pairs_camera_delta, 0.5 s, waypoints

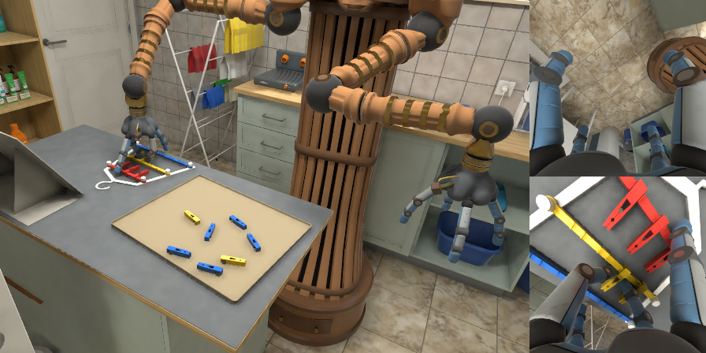R -468 -72 1425, -5 86 50, -85 -31 43, 12, tips 0 -16 179, 124 0 174, -1 15 179, -116 0 176. L 469 131 930, -6 86 51, -94 -21 25, 195, tips 0 110 179, 110 0 179, 0 -110 179, -110 0 179. Base. Camera 704, 6 -86 -50

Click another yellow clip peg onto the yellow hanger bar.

R: position x=+10 y=-24 z=-27 rotation rx=+0.1 ry=-2.0 rz=-1.2 grip=+7 thumb thumb_x=+0 thumb_y=-2 thumb_z=-1 index index_x=+14 index_y=+0 index_z=-10 middle middle_x=+0 middle_y=+4 middle_z=-1 ring ring_x=-17 ring_y=+0 ring_z=-10 | L: position x=+0 y=+0 z=+0 rotation rx=+0.0 ry=+0.0 rz=+0.1 | base forward=+0 left=+0 turn_left=+0.0
